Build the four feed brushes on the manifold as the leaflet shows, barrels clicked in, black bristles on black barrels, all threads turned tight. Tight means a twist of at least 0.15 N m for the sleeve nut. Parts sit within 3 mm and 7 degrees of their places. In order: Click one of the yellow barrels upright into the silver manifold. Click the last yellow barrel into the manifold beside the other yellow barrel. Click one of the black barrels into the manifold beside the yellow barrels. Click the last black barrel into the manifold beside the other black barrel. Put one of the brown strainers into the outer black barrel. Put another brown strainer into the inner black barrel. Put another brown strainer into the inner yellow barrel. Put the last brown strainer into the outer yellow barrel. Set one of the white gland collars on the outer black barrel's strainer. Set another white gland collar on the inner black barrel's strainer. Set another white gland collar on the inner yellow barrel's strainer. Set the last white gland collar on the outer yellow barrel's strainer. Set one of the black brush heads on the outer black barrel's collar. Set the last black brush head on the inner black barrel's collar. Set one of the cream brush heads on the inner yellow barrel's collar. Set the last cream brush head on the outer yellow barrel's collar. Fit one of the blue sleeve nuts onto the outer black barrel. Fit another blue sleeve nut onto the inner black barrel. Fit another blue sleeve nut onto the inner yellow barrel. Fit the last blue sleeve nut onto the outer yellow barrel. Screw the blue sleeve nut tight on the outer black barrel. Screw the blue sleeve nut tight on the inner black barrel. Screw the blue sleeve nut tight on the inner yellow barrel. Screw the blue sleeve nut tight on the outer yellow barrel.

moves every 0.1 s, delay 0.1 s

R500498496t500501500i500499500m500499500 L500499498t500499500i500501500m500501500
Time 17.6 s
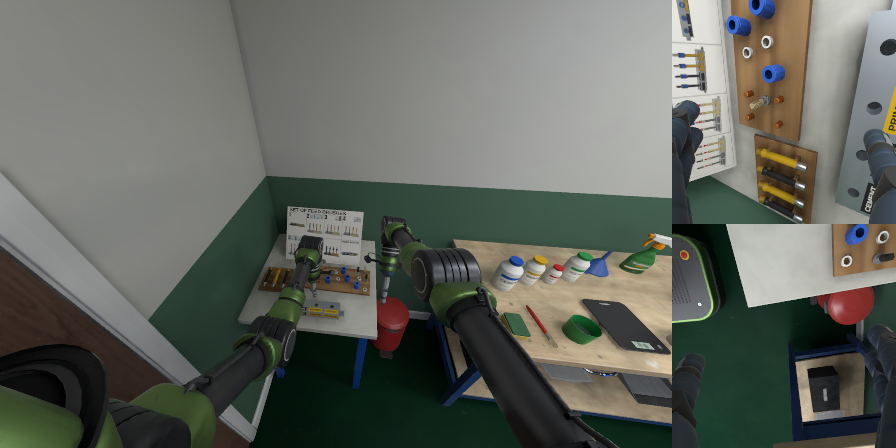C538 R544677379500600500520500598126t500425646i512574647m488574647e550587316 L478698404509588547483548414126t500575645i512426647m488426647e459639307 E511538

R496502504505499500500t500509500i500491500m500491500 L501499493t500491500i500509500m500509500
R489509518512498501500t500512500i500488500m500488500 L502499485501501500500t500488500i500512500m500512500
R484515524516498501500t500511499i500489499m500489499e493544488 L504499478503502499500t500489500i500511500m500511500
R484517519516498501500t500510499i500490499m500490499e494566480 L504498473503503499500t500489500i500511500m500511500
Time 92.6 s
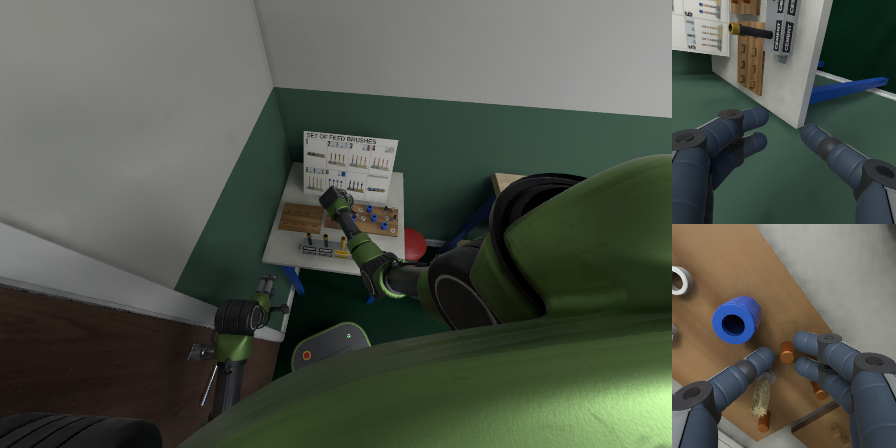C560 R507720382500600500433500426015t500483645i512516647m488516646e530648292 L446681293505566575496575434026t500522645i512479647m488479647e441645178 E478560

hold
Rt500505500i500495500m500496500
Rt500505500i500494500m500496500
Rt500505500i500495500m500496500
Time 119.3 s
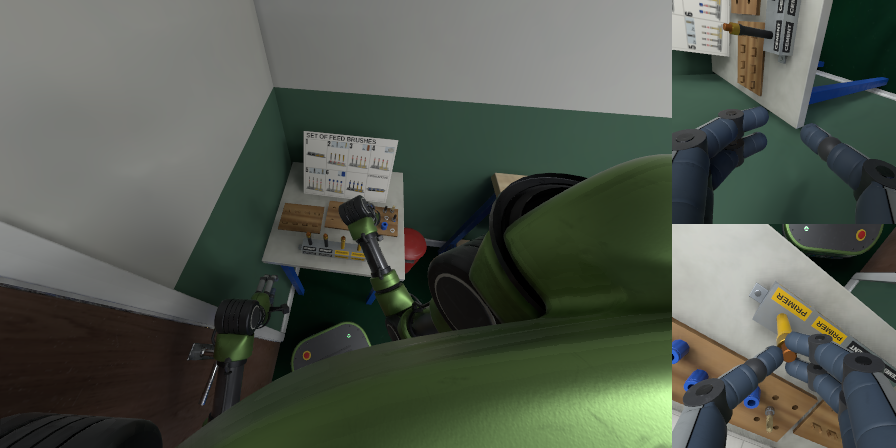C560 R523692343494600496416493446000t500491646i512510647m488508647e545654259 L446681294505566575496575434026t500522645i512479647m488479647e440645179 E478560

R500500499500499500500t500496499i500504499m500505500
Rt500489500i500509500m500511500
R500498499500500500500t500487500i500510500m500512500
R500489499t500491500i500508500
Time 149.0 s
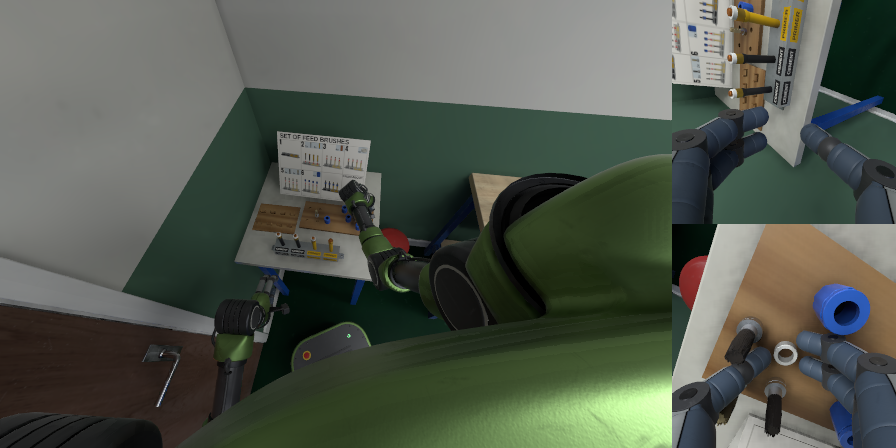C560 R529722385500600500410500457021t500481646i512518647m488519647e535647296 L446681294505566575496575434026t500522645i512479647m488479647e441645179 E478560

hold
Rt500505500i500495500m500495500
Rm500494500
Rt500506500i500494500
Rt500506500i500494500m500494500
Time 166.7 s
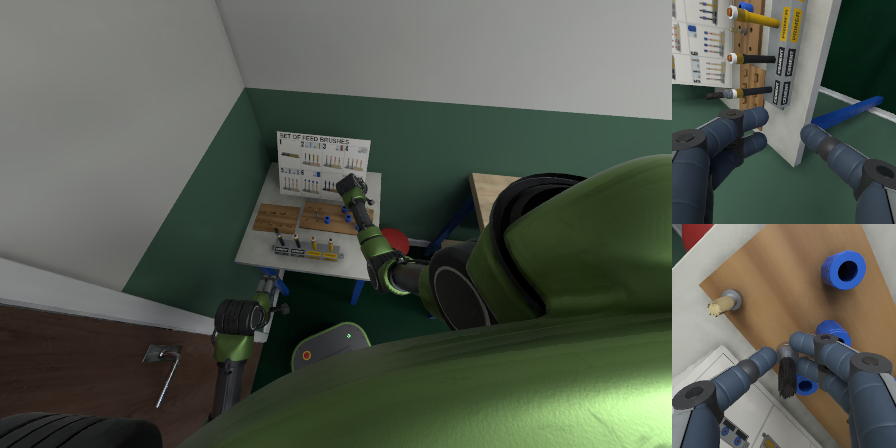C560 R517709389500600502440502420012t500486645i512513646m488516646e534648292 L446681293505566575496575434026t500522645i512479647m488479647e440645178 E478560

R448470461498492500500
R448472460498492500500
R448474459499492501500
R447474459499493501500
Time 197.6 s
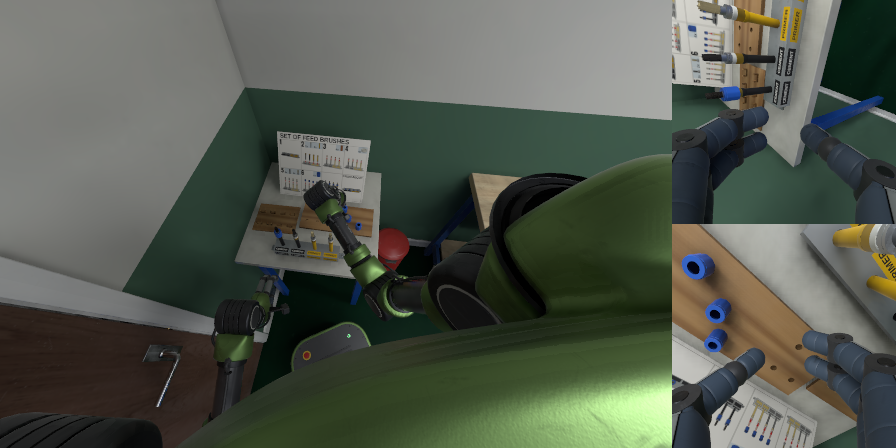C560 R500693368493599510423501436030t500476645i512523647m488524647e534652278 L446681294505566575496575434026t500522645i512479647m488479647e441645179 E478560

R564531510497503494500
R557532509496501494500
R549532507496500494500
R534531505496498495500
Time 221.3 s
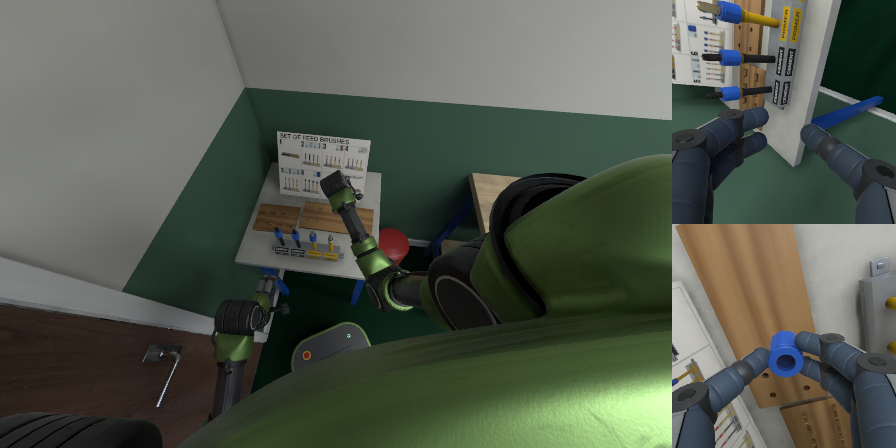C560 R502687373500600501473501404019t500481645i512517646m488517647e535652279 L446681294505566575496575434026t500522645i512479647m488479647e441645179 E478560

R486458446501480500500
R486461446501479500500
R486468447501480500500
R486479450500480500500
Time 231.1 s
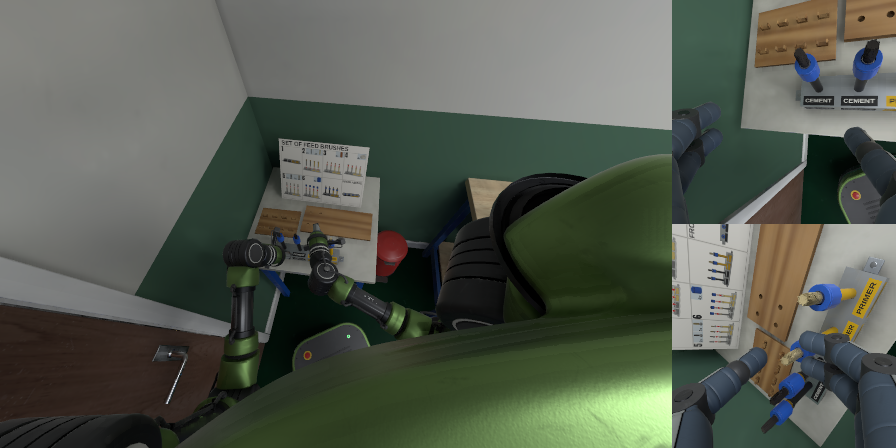C560 R480685337495576564534562429026t500478646i512521646m488521646e566651251 L438684331471584545594534497099t500559646i512442647m488442647e442654223 E478560

R464538484518468473500 L490514539484462475500
R465542488519471471500 L495514534483464474500
R466544492522476468500 L497515526483467476500
R466544496524481467500 L498515518484471478500
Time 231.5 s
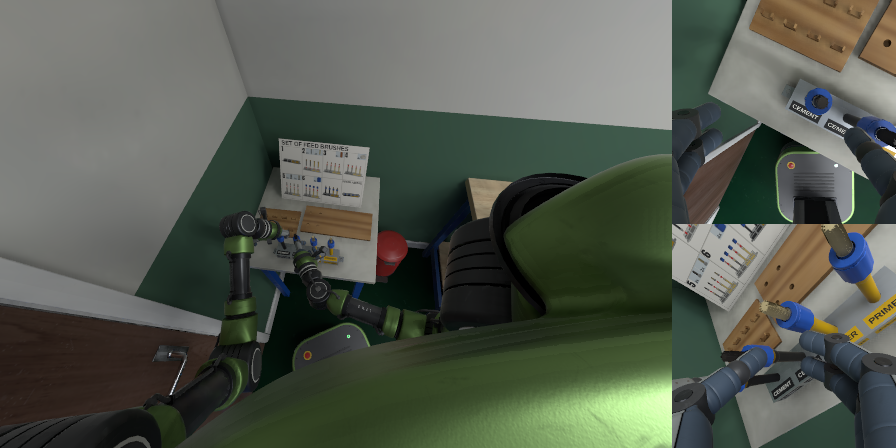C560 R468698333494562578573556461026t500478646i512521646m488521646e563652254 L436690342484597518594510533099t500559646i512442647m488442647e439651242 E478560

R465542499526486466500 L497516510486477482500
R463539501526490466500 L496515504488482487500
R459532503525493467500 L497511500492489492500
R456525505523494469500
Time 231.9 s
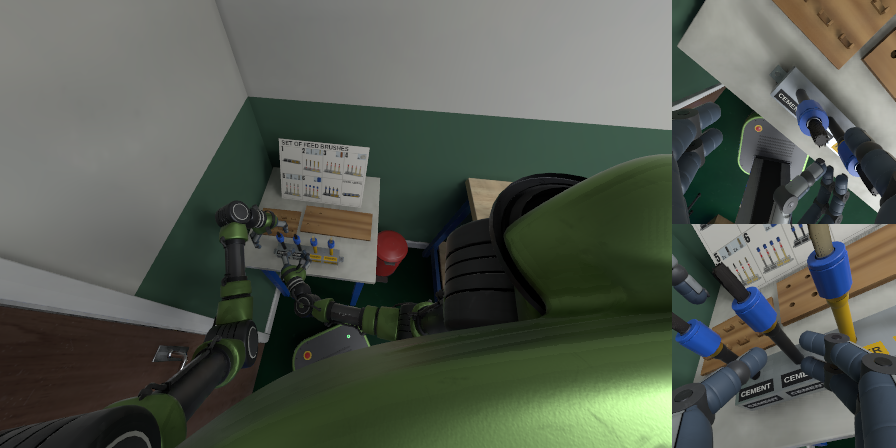C560 R457711334503537593594531485026t500478646i512521646m488521646e545654261 L435695344498600501585501553099t500559646i512442647m488442647e437648250 E478560

R457516507520494473500 L500501499
R461510509517493477500
R472505510514493483500
R483503509511494488500
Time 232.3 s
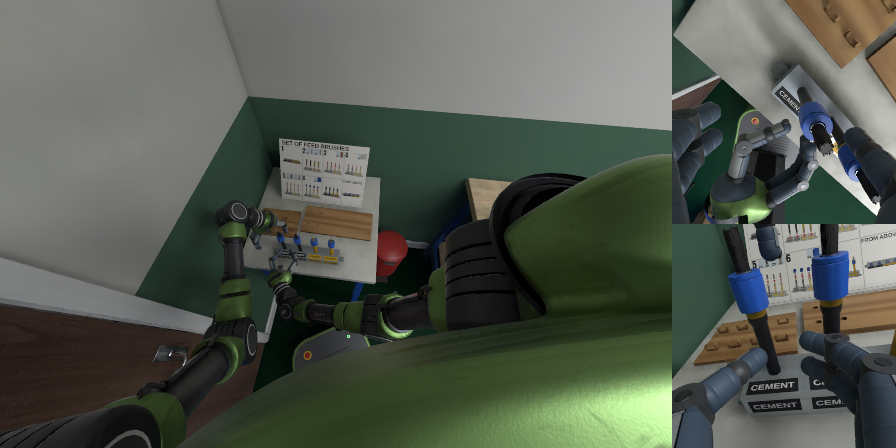C560 R444715337503515599600505496026t500478646i512521646m488521646e524651266 L436695344500600500584500554099t500559646i512442647m488442647e437648250 E478560

R492502506506495493500
R497501503
hold
hold
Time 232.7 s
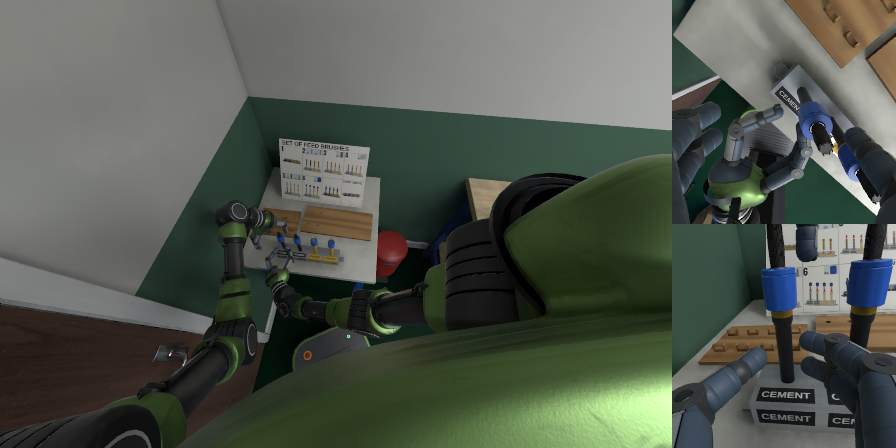C560 R441715339500509600600499500026t500478646i512521646m488521646e519650267 L435695344500600500584500554099t500559646i512442647m488442647e437648250 E478560

hold
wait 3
R502499500 L501499499
hold
hold
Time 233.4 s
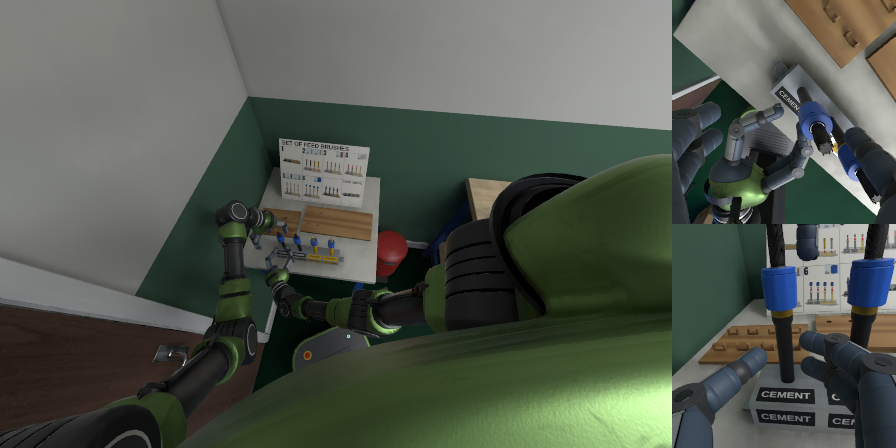C560 R441715339500510600600499500026t500478646i512521646m488521646e520650267 L435695344500600500584500554099t500559646i512442647m488442647e437648250 E478560

R501499499
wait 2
R501499507 L501505499
R501500515 L501511500
R500501520501501501500 L501515500
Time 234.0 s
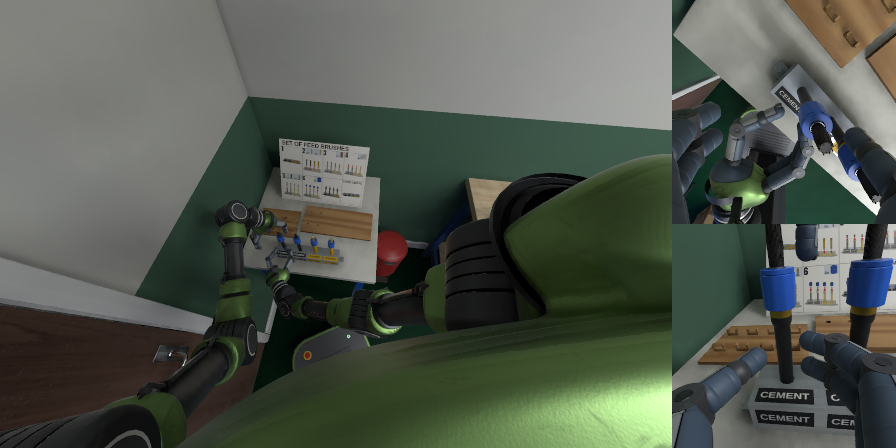C560 R441715340500509600600499500026t500478646i512521646m488521646e519650268 L435696344500600500584500554099t500559646i512442647m488442647e437648250 E478560

R500501519 L501515500
R500501513 L500510500
R501500507500500500500
L501501499
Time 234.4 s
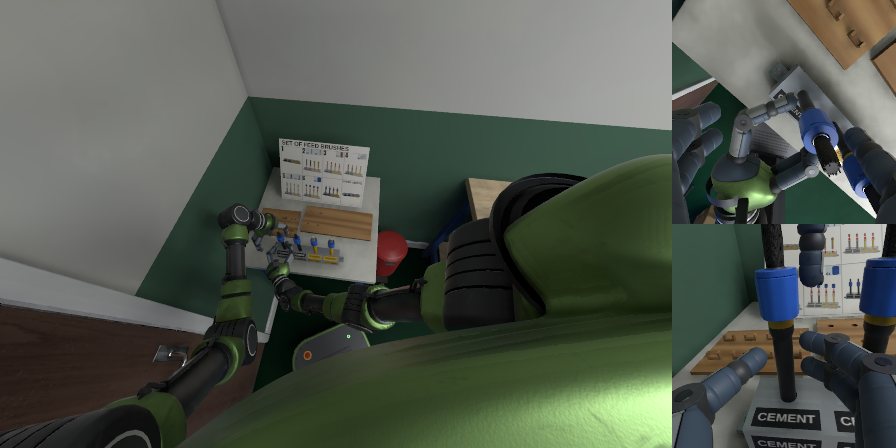C560 R441716346500509600600500500026t500478646i512521646m488521646e516649271 L436701345500600500584500554099t500559646i512442647m488442647e437648250 E478560

hold
hold
hold
Rt500506500i500495500m500496500 L499500499500499500500
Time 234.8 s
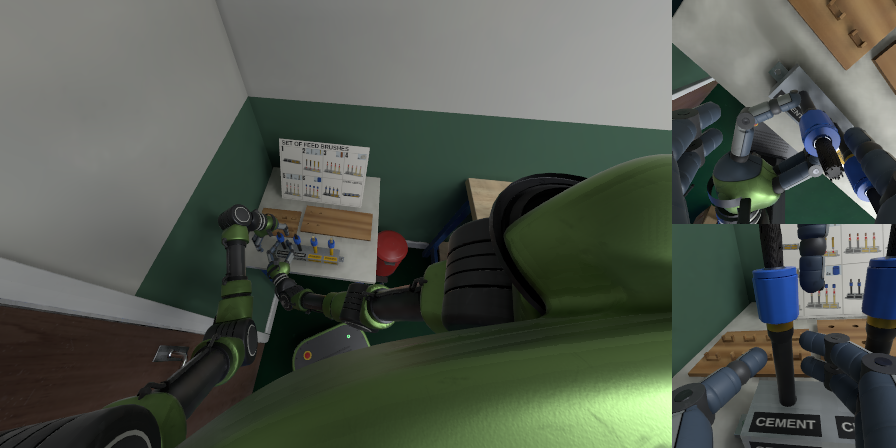C560 R441716346500509600600500500026t500478646i512521646m488521646e516649271 L436701345500600500584500554099t500559646i512442647m488442647e437648250 E478560

R500499499500499500500 L497500498
Rt500506500i500495500m500495500 L496500496
R501499499500500500500t500506500i500495500m500495500 L495499495
Rt500506500i500495500m500495500 L494499494
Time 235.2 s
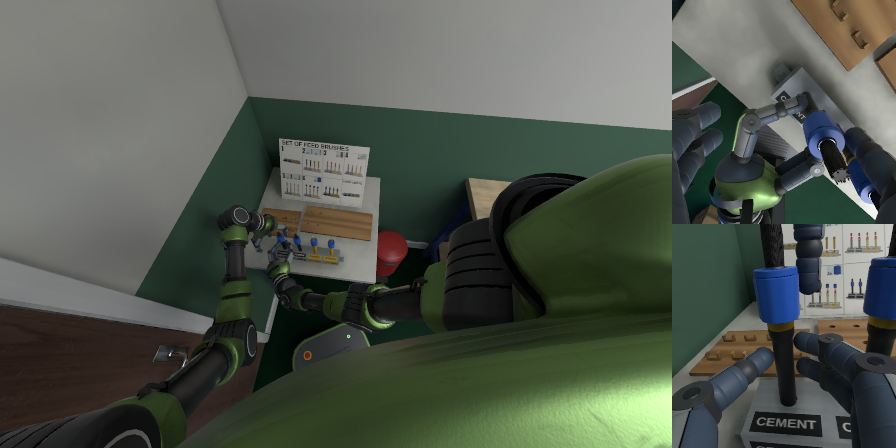C560 R441716346500509600600500500014t500484646i512515647m488516646e516649271 L434701344500600500584500555099t500559646i512442647m488442647e437649249 E478560

R501499499500500500500t500500499i500498500m500495500 L493499494
R501500499t500507497i500495498m500496499 L496499491500501500500
Rt500521490i500486494m500487494 L500499487t500499500
Rt500532482i500478489m500479489 L501499484
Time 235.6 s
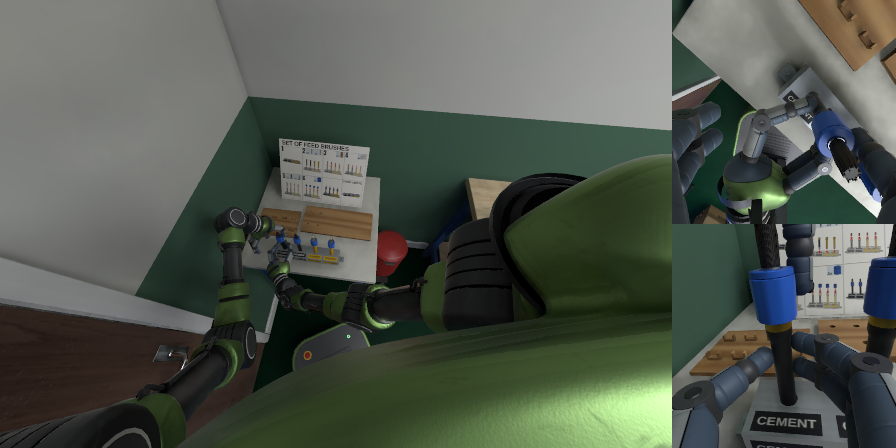C560 R441716346500509600600500500011t500485645i512513646m488513646e516649271 L433701342500600500584500554102t500561645i512442647m488442647e437649247 E478560

R502500500t500534479i500476488m500476487 L499499484t500497500
Rt500533480i500476488 L495499486
L491499489t500494501
L488500493
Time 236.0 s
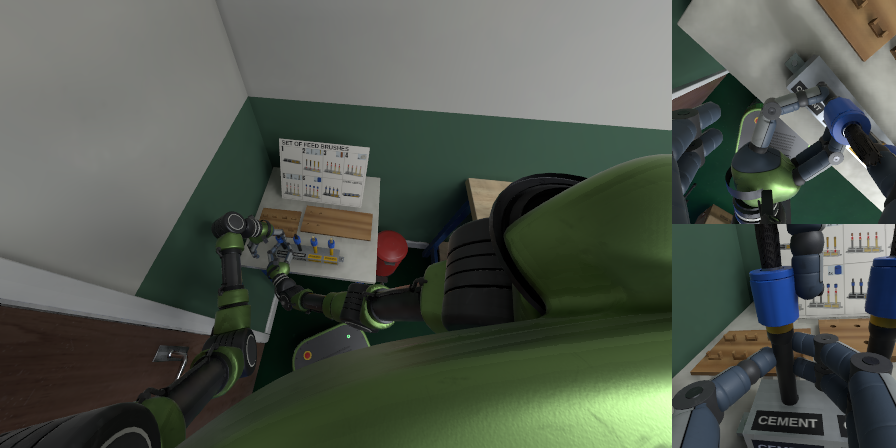C560 R441716346499509600600500501009t500486645i512512646m488513646e516649271 L432701337500600500584500554104t500564644i512442647m488442647e437650244 E478560

L485499498t500492502
L485499503t500491502
L485499508t500490502
L488499512
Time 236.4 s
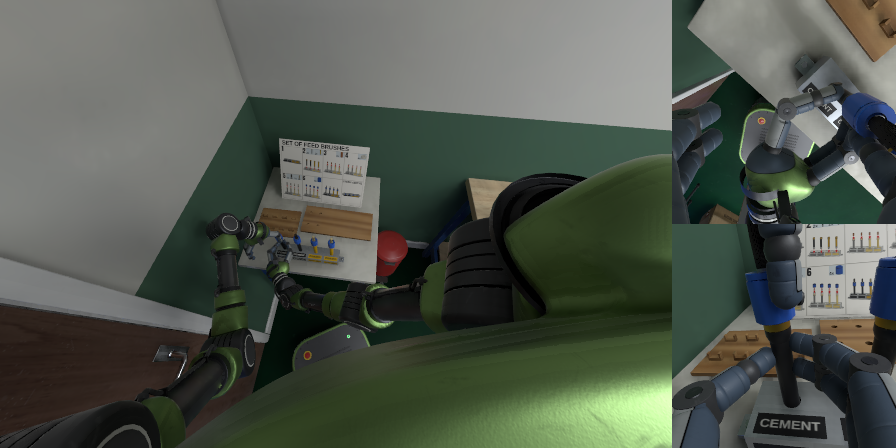C560 R441716347500509600600500500009t500486645i512512646m488513646e516649271 L428701337501600499585500552099t500558646i512442647m488442647e436650245 E478560

L491498516
L497499517
L502499515t500503500
L507499512t500505499
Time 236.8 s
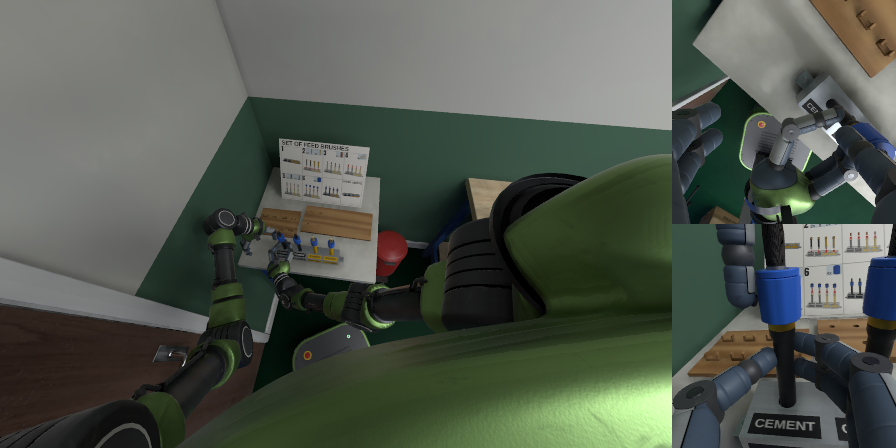C560 R441716347500509600600500500009t500487645i512514646m488513646e516649271 L425701342500600499584500554092t500551647i512442647m488442647e434648249 E478560

Rt500531481i500474487 L510499510t500507499
R500500498 L514499505t500509499
L516499501t500510498
L516499496t500509498
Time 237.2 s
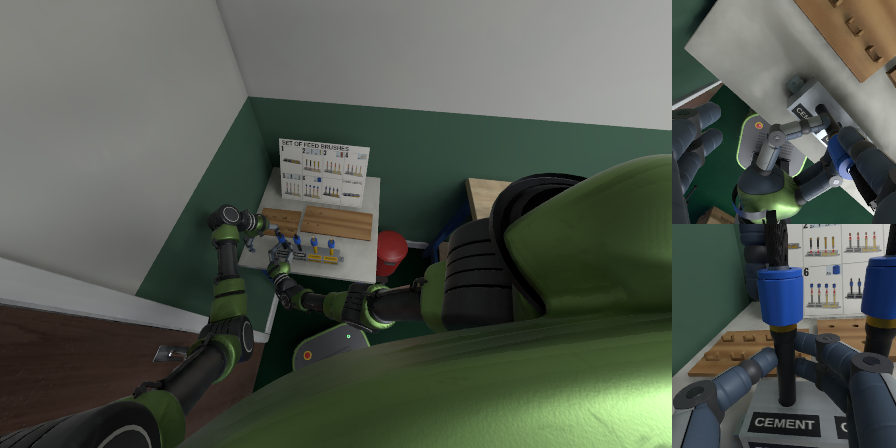C560 R442716346500509600600500500009t500488644i512514646m488513646e516649271 L428701345500600500584500555097t500556646i512442647m488442647e435648251 E478560

L516499491t500508498
L512500487
L509500484
L504500483t500498500
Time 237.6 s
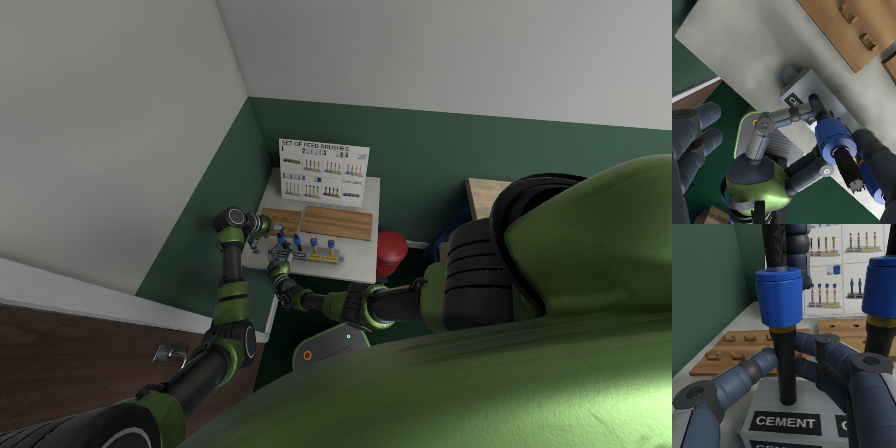C560 R441716346500509600600500500009t500487644i512514646m488513646e516649271 L432701342500600500584500554106t500565644i512442647m488442647e436649248 E478560

L500500484t500496501
L495500486t500495502
L491499489t500494502
L488499493t500492502
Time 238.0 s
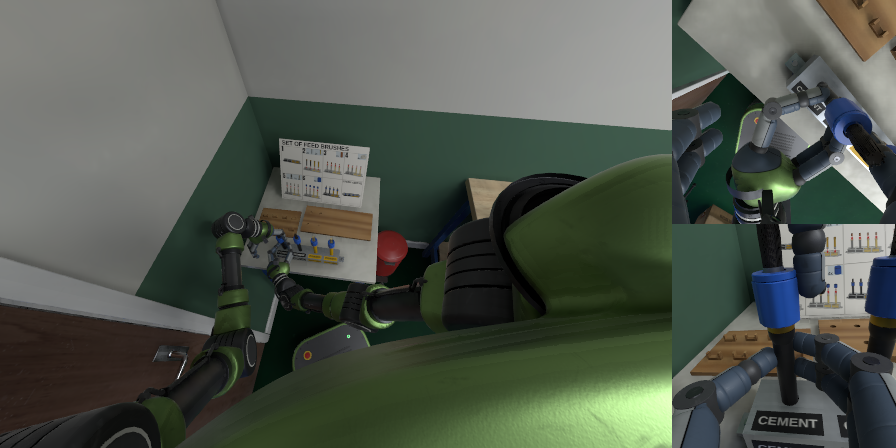C560 R441716346500509600600500500009t500487644i512513646m488513646e516649271 L432701337500600500584500554107t500566644i512442647m488442647e437650244 E478560

L486499498t500490502
R504500499500501500500 L485499503t500489502
L486499508t500489502
L487499512t500489502
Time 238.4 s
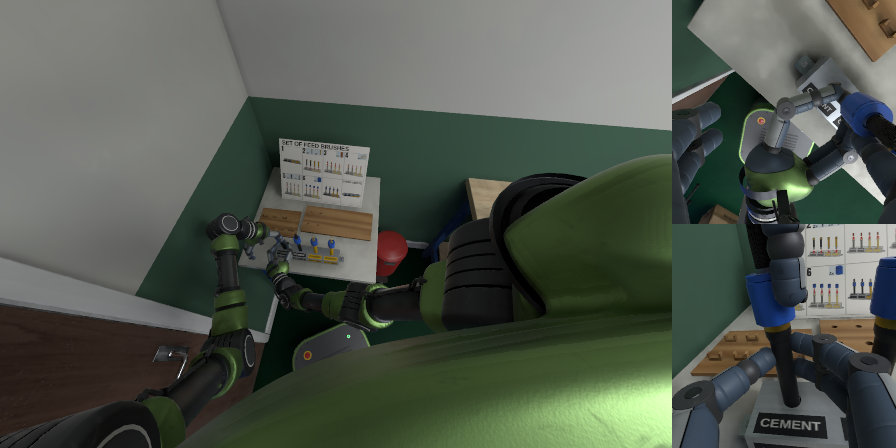C560 R441716347500509600600500500009t500486645i512512646m488513646e515649271 L428701337501600499585500552100t500559645i512442647m488442647e436650244 E478560

L491499516t500493501
L496499518
L502499516t500503500
R500500498 L507499512t500505499
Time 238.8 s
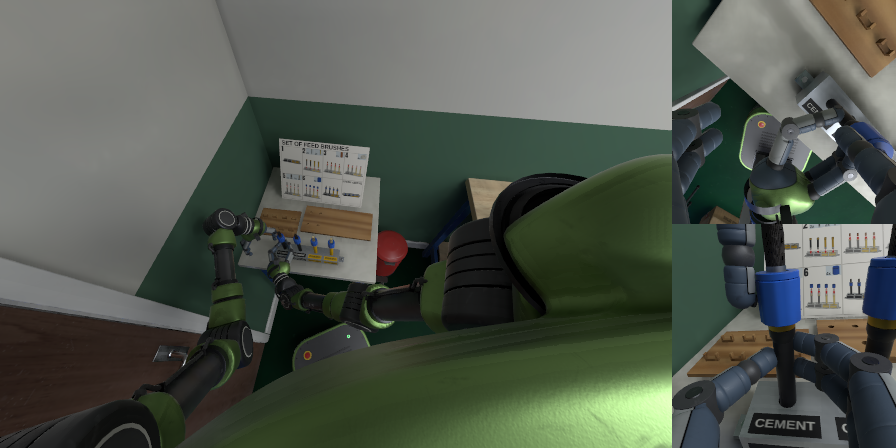C560 R441716346501509600600500500009t500487644i512513646m488513646e516649271 L425701342500600499584500554091t500550647i512442647m488442647e434648249 E478560

Rt500531482i500474486m500475487 L510498510t500507499
L514499505t500509499
R500500498 L516499500t500510499
Rt500530483i500473486 L516499495t500510498
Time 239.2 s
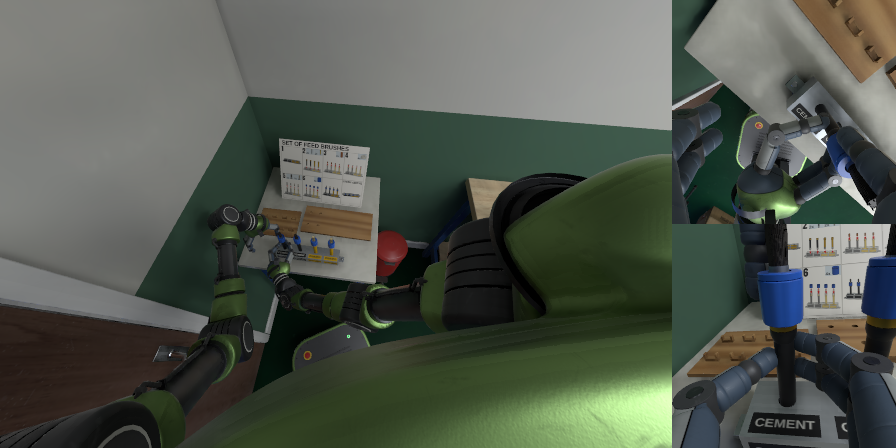C560 R442716346501509600600500499009t500488644i512514646m488513646e516649271 L428701345500600500584500555096t500555646i512442647m488442647e435648251 E478560

L515499492t500508498
L510500492t500505499
L506500494
hold
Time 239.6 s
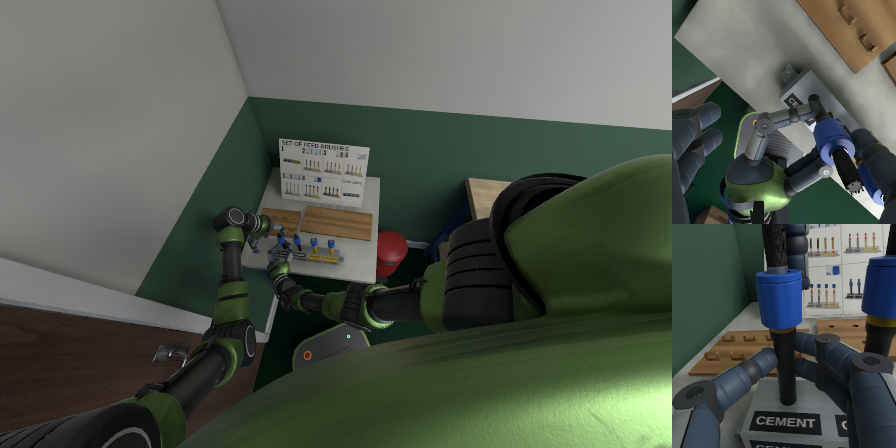C560 R441716346500509600600500500009t500487644i512514646m488513646e515649271 L432701343500600500584500554105t500564645i512442647m488442647e436649249 E478560

Lt500498500
Lt500497501
Lt500496501
L501499496t500496501
R501500500500499500500 L503500492t500496501
R500500501 L503500487t500495501
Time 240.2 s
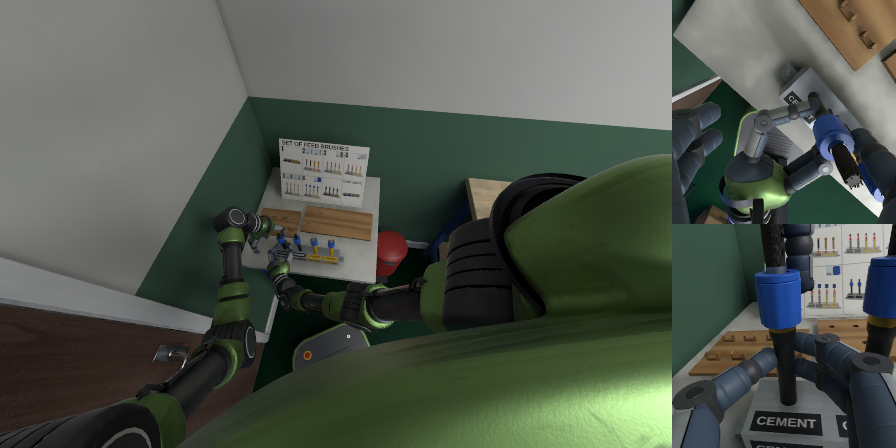C560 R441716346500509600600500500009t500487644i512514646m488513646e515649271 L432701342500600500584500554103t500562645i512442647m488442647e436649248 E478560

R500500501500500500500 L501500485
L497500485t500494501
L493500488
L490500491t500493501
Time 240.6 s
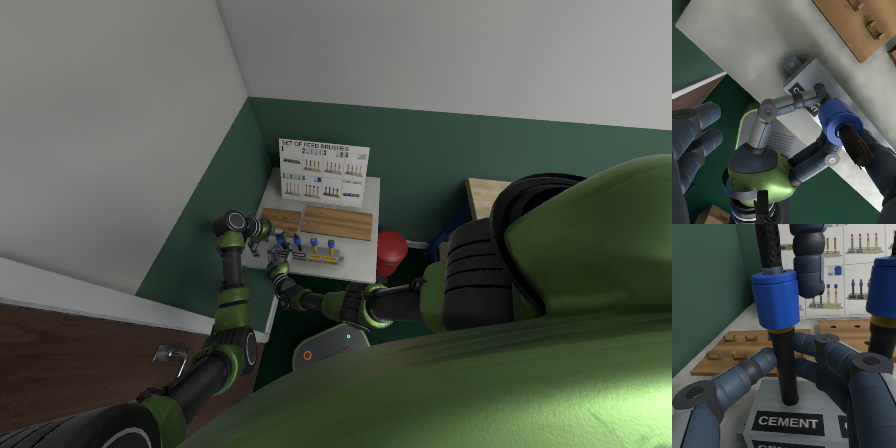C560 R440716346500509600600500500009t500487644i512513646m488513646e514648271 L432701338500600500584500554103t500562645i512442647m488442647e437650244 E478560

R502500501 L487499495
L486499499t500493501
L486499504t500493501
L487499509t500495500
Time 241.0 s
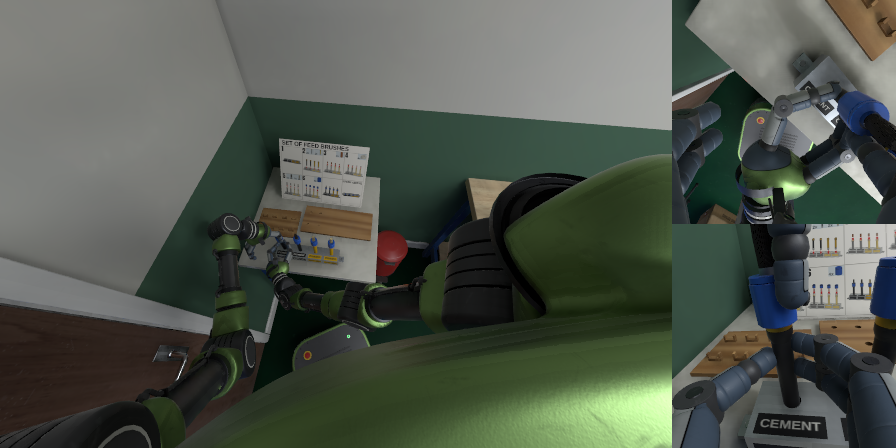C560 R440716347500509600600499500009t500487645i512513646m488513646e514648272 L429701336500600499585500553098t500558646i512442647m488442647e436650244 E478560

L489498513
L493499515t500501500
L498499516t500504500
L502499515t500507500
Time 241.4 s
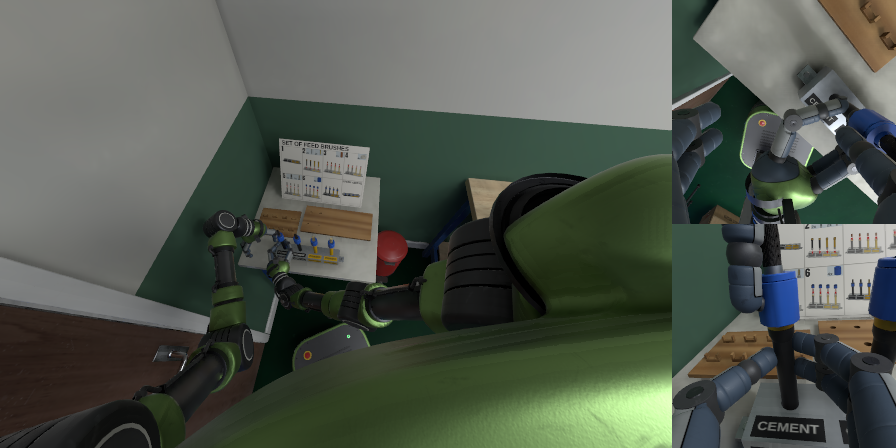C560 R441716347500509600600500500009t500487645i512513646m488513646e515649272 L425701340500600499584500553091t500551646i512442647m488442647e434649248 E478560

L507499513t500509499
Rt500529484i500472485m500473486 L511499510t500510499
L514499506t500512498
L516499501t500512498
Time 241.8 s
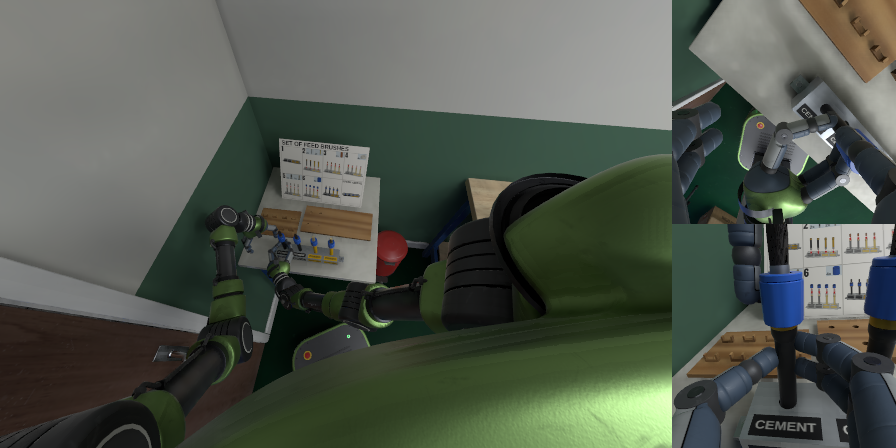C560 R441716347501509600600500499009t500488644i512515646m488514646e515649271 L427701344500600500584501554093t500553646i512442647m488442647e434648251 E478560

L516499496t500512498
L515499492t500510498
L512500488
L508500486t500501500
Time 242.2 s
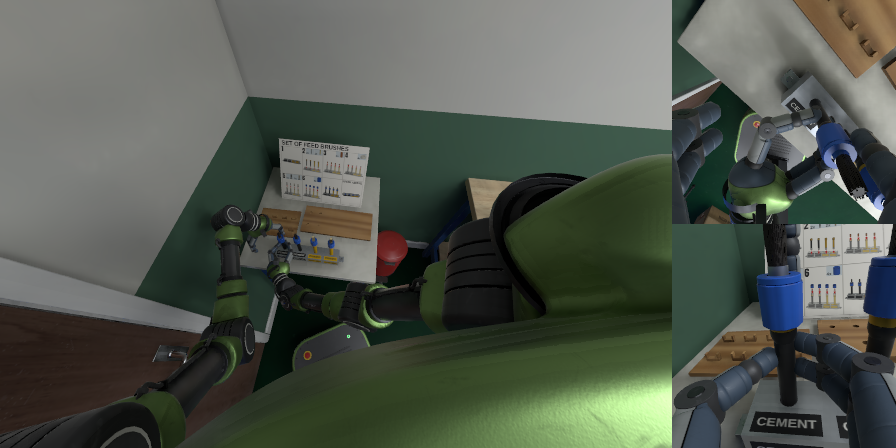C560 R441716347500509600600500500009t500488645i512514646m488514646e514648271 L431701343500600500584500554106t500566644i512442647m488442647e436649249 E478560

L505499485t500498501
L501499485t500494501
L497499487t500493502
L493499490t500493501
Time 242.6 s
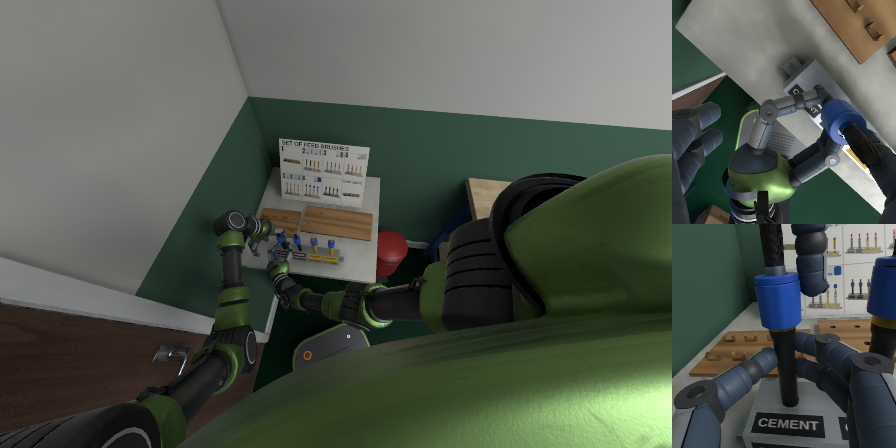C560 R441716347500509600600500500009t500488645i512514646m488514646e514648272 L433701339500600500584500554105t500564645i512442647m488442647e437650245 E478560

L490500492t500493501
L487500497t500493501
L486499501
L486499506t500494501
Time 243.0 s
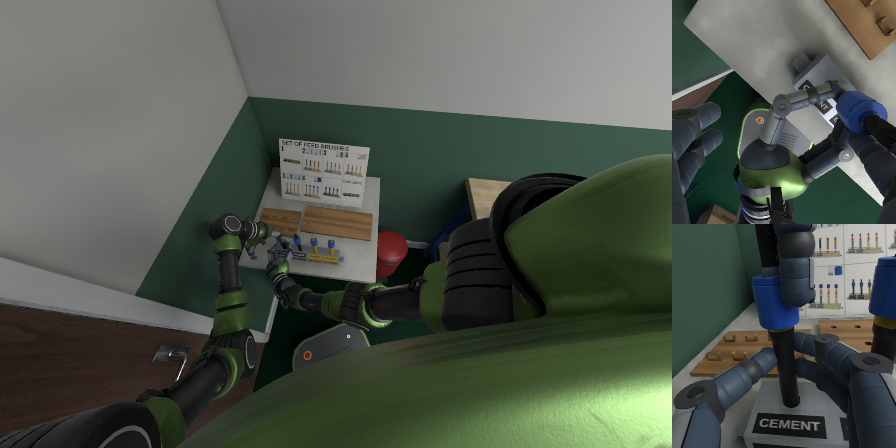C560 R440716347500509600600500500009t500487645i512513646m488514646e514648272 L430701336500600499585500553101t500560645i512442647m488442647e436650244 E478560

L487499511
L488499517t500498500
L489499525t500501500
L498499527t500505500
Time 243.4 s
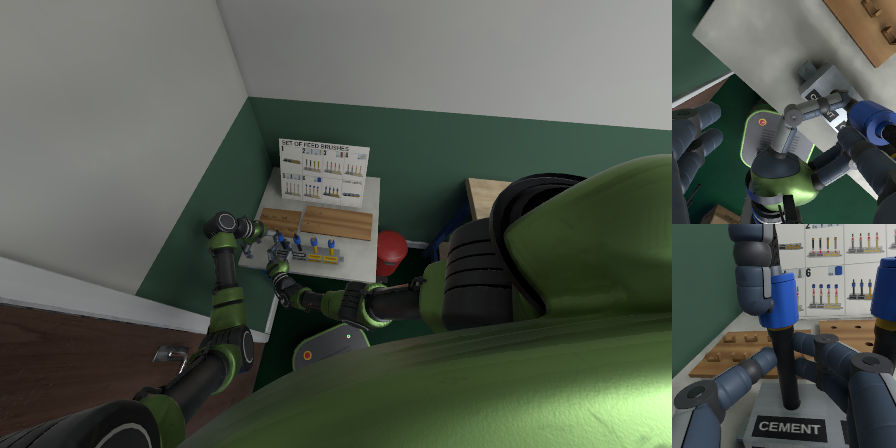C560 R441716348500509600600499500009t500487645i512513646m488514646e515648272 L425701340500600500585500553093t500552646i512442647m488442647e434649249 E478560

L513499524t500507500
L526499514t500507499
L533499500t500506499
L529499492t500505499
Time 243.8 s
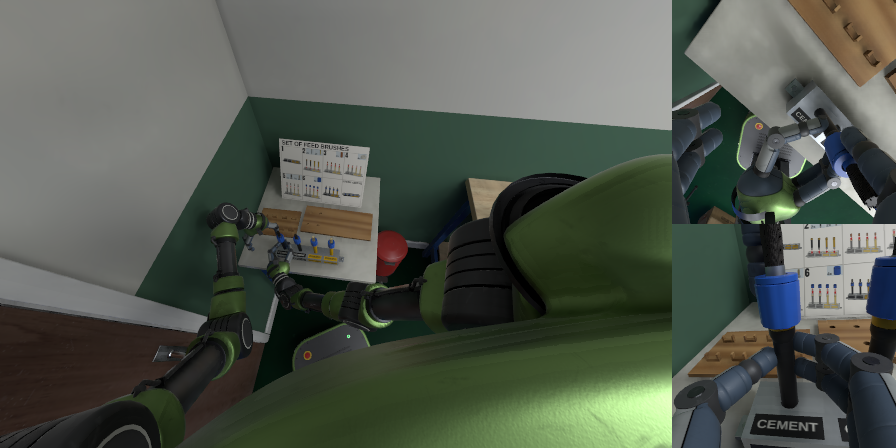C560 R441716347500509600600500500009t500487645i512513646m488514646e515649271 L429701346500600499584500554099t500558646i512442647m488442647e435647252 E478560

L519499491t500501500
Lt500499500
hold
hold
